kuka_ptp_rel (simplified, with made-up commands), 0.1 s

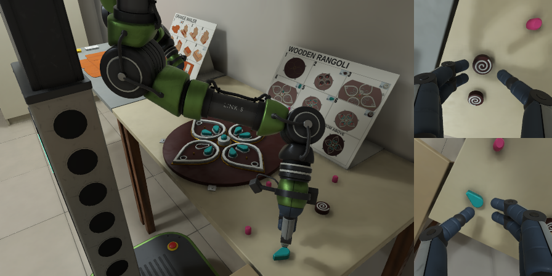R joints 45 -19 96 -39 -84 -78, 195 -428 62, 1 2 -100, 77 63 2, 24, tips 0 -21 146, 12 20 147, -12 20 147. L joints 44 14 57 36 -90 61, 422 464 46, 0 0 -100, 36 -93 0, 42, tips 0 30 145, 12 -29 147, -12 -29 147. Torso joints 808. Base. Camera -180 -726 598, 45 72 -53, 83 -56 -5

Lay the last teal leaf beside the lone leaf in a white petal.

R: PTP_REL {A1 0.17, A2 0.06, A3 -0.08, A4 -0.01, A5 0.14, A6 -0.11}
R: GRIP(24.1)
L: GRIP(42.2)
